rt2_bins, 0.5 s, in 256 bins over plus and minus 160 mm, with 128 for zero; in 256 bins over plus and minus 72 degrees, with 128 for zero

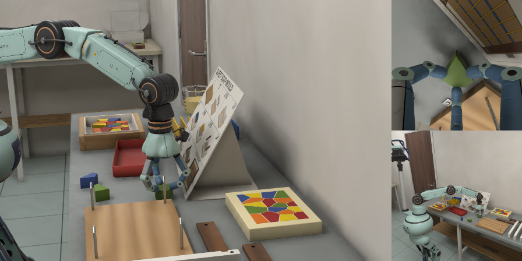R 459 -516 27, -1 0 -100, 13 -99 0, 34, tips 0 -25 134, 22 13 133, -22 12 133. Base. Camera 208 -2023 586, 21 94 -26, 97 -23 -3

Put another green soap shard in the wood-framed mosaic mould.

0 128 128 135 128 128 128 221 128 127 127 124 125 126 133 126 125 128 128 128
